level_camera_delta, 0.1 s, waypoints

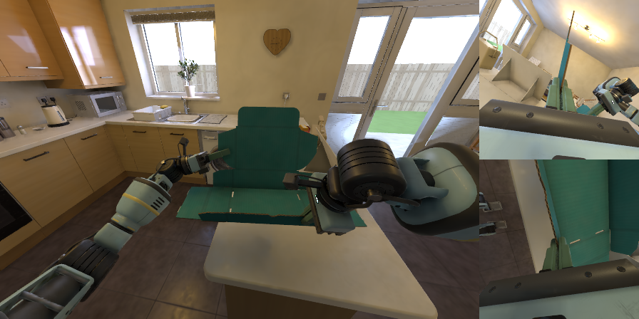R 164 319 274, -10 92 38, 5 -37 93, 2. L -46 248 501, 95 -28 14, 3 -35 -94, 2. Base. Head 10 29. Camera 553, 0 49 87, 100 0 0

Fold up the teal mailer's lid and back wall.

R491563477498505499498 L506564495496499501498 B501499500
